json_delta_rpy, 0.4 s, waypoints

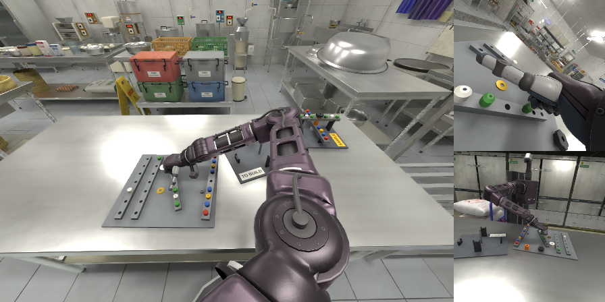R 507 -226 40, 25 16 -96, 81 50 29, 1, tips 100 14 48, 16 26 69, 4 30 57, -8 32 49, -17 32 46. Base. Head -52 44. Camera 101 -68 536, 44 -57 -70, -79 -61 0

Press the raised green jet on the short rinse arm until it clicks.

{"arm": {"position": {"x": -0.9, "y": 0.2, "z": -4.5}, "rotation": {"roll": 1.3, "pitch": -1.4, "yaw": 0.0}, "grip": 0.00, "thumb": {"thumb_x": 2.5, "thumb_y": 5.5, "thumb_z": -11.5}, "index": {"index_x": 1.0, "index_y": 4.4, "index_z": -9.0}, "middle": {"middle_x": 0.0, "middle_y": 3.3, "middle_z": -4.2}, "ring": {"ring_x": -0.1, "ring_y": 0.0, "ring_z": -0.3}, "little": {"little_x": 0.2, "little_y": -0.1, "little_z": 0.1}}, "base": {"forward": 0.0, "left": -0.1, "turn_left": 0.0}}
